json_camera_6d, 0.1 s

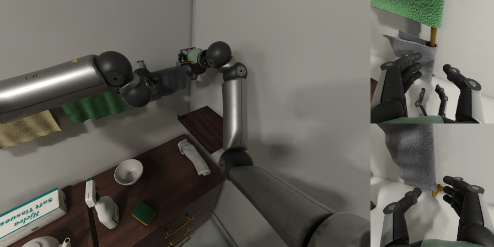R 8 -258 673, -40 -21 89, -24 -92 -32, 46, tips 0 -32 145, 23 31 147, 0 31 147, -23 31 147. L -153 -182 601, -12 -44 89, -17 -88 -45, 45, tips 0 32 145, 23 -30 146, 0 -30 147, -23 -30 147. Base. Head -8 42. Camera 808, 0 -74 -67
{"right": {"position": [0.008, -0.258, 0.673], "rotation": [-0.884, 0.341, -0.321, -0.236, -0.917, -0.323], "gripper": 0.046, "thumb": [0.000, -0.032, 0.145], "index": [0.023, 0.031, 0.147], "middle": [0.000, 0.031, 0.147], "ring": [-0.023, 0.031, 0.147]}, "left": {"position": [-0.153, -0.182, 0.601], "rotation": [-0.978, 0.205, -0.033, -0.168, -0.876, -0.452], "gripper": 0.045, "thumb": [0.000, 0.032, 0.145], "index": [0.023, -0.030, 0.146], "middle": [0.000, -0.030, 0.147], "ring": [-0.023, -0.030, 0.147]}, "base": [0.000, 0.000, 0.000], "head": [-0.140, 0.732]}

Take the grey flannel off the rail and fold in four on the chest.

{"right": {"position": [0.009, -0.262, 0.676], "rotation": [-0.886, 0.341, -0.314, -0.247, -0.920, -0.304], "gripper": 0.045, "thumb": [0.000, -0.032, 0.145], "index": [0.023, 0.031, 0.146], "middle": [0.000, 0.031, 0.147], "ring": [-0.023, 0.031, 0.147]}, "left": {"position": [-0.153, -0.184, 0.602], "rotation": [-0.978, 0.202, -0.044, -0.160, -0.875, -0.457], "gripper": 0.045, "thumb": [0.000, 0.032, 0.145], "index": [0.023, -0.029, 0.146], "middle": [0.000, -0.030, 0.147], "ring": [-0.023, -0.030, 0.147]}, "base": [0.000, 0.000, 0.000], "head": [-0.139, 0.732]}
